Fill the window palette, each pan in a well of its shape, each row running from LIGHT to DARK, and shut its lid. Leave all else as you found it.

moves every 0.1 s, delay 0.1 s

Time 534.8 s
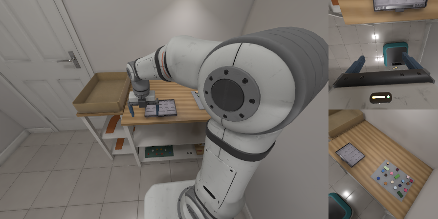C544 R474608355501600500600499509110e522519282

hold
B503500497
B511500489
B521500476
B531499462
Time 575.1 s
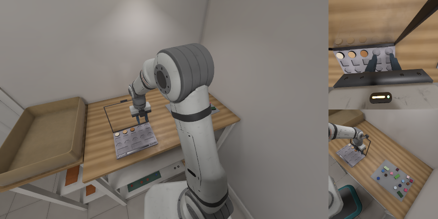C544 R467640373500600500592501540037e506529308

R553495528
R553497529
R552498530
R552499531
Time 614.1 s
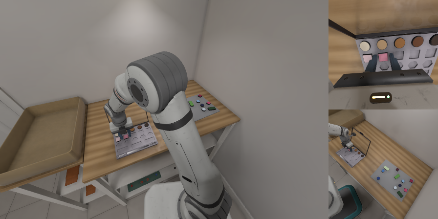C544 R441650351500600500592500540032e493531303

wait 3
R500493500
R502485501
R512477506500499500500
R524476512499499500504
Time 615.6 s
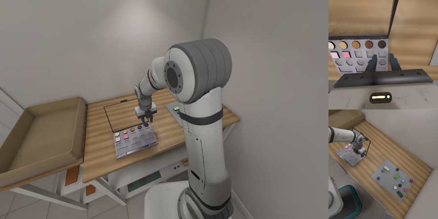C544 R475639369499600500588501547036e512525304

R551499528500496499500
R551500528500496499500
R551500527500496500500
R551500527501496500500
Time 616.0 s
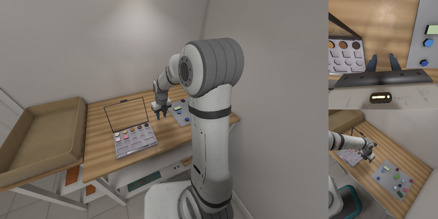C544 R496639380500600500586501551036e519526308

R551500527501496499500
R551500528501495499500
R551500528500495499500
R551500528500496499500
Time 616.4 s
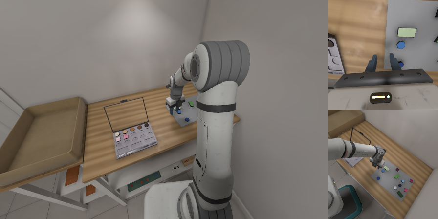C544 R517639391499600500582500557036e526528314

R551500527500496499500
R551500527501496500500
R551499527501496500500
R550500527501496499500
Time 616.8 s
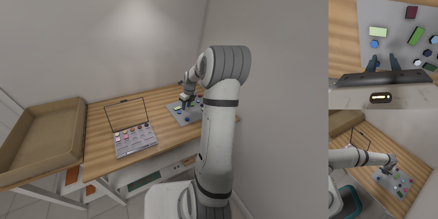C544 R537639402499600500579501562036e534533322

R550500527500496499500
R551500527500496499500
R551500527500497500500
R550502527501497500500
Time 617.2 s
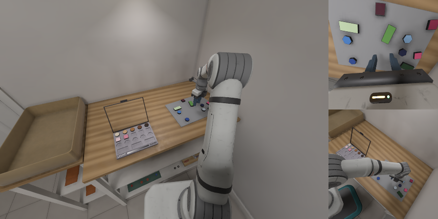C544 R558639413500600500575501566036e543540331

R548505526501498499500
R544507523501498499500
R535511518
R526514513500499500500
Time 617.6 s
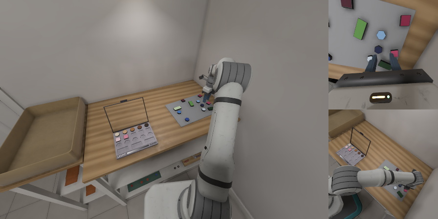C544 R578640423500600500573500569036e552550340

R515514508
R506510504
R501505501
hold
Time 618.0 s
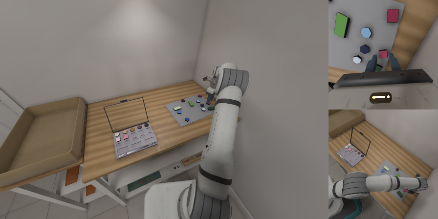C544 R585646427499600499572501569036e557557344

hold
R500500500
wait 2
R499504500
R499508499
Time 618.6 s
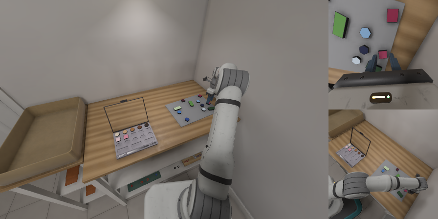C544 R585646427500600500572500569036e557557344

R499510499500499500500
R500508500
R500505500
hold
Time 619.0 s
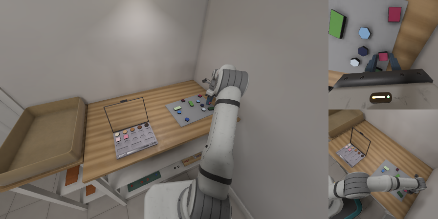C544 R585650427500600500571500570036e557558345

hold
R500500500500500500487
hold
hold
hold
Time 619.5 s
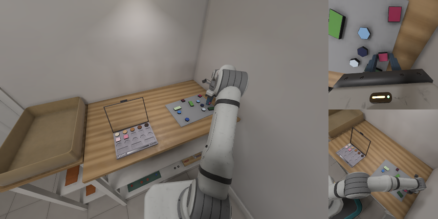C544 R585650427500600500571500570034e557558345

hold
hold
R500499500500500500495
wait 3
R500493499
R499485499
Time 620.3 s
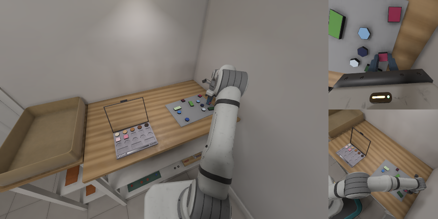C544 R585650427500600500571500570026e557558345

R490475494500501500500
R479472489
R465476481500502500500
R455485476500503500500
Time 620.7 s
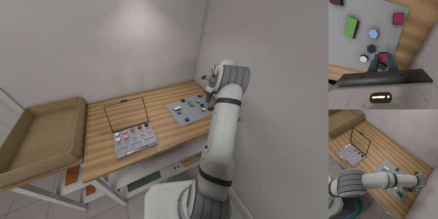C544 R579640424500600500572500569026e554552342

R450494473500503500500
R449497472500503500500
R449499472499504501500
R449500472499504501500
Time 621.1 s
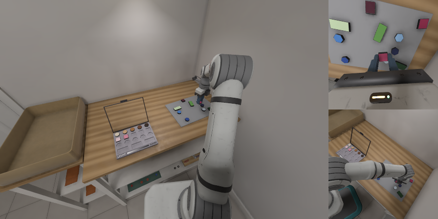C544 R559638413501600501575499566026e544541332

R449500472499504500500
R449500472500504500500
R449500472500505501500
R449500472499505501500
